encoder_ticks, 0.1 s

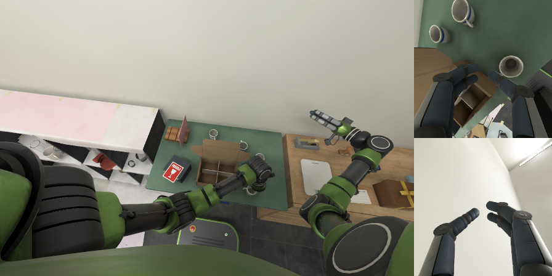R joints 41 23 77 75 -82 -130, 610 -370 431, 33 92 20, -78 15 60, 12, tips 0 -15 145, 12 14 147, -12 14 146. L joints -53 14 80 18 -89 76, 401 -174 130, 41 5 -91, -82 -42 -39, 16, tips 0 17 145, 12 -15 146, -12 -16 146. Torso joints 794. Base. Camera 101 7 984, 51 8 -86, 15 -99 0
2511,2309,2928,2899,1111,569,12,0,-15,145,12,14,147,-12,14,146,1447,2202,2955,2252,1033,2914,16,0,17,145,12,-15,146,-12,-16,146,794,0,0,2048

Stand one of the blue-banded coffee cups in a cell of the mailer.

2511,2310,2928,2898,1112,570,12,0,-15,145,12,14,146,-12,14,146,1442,2206,2939,2192,963,2693,16,0,17,145,12,-15,146,-12,-16,146,794,0,0,2048
